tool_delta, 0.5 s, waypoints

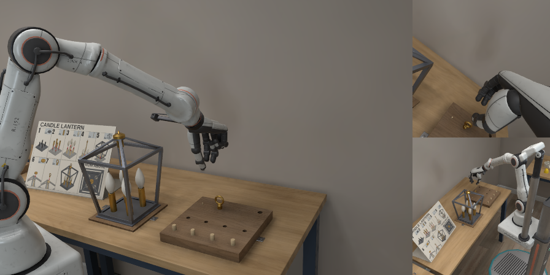R -29 498 1276, 6 99 12, 45 -13 88, 31, tips 21 39 177, 33 92 178, 9 92 178, -14 57 94, -30 55 85. Base. Camera 680, -2 31 95, 100 6 0

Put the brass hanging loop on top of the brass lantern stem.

R462500589496500504494t500503500i500497500m500499500r499500498l501500499 B500500500
